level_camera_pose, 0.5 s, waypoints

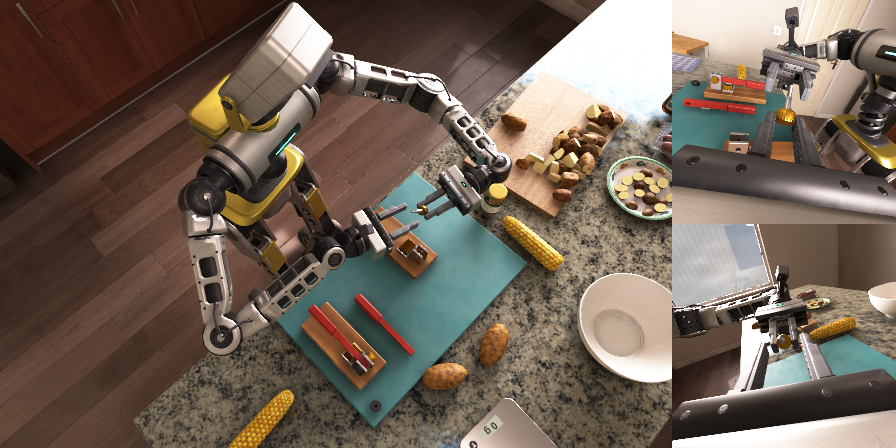R 129 998 508, 88 9 47, 47 1 -88, 42. L 177 1024 538, -87 12 -48, -49 -4 87, 23. Base. Camera 1191, -4 90 44, 100 4 0
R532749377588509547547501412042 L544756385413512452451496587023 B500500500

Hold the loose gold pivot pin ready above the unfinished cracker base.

R523757355587545520512519403042 L559772385422554468443462573000
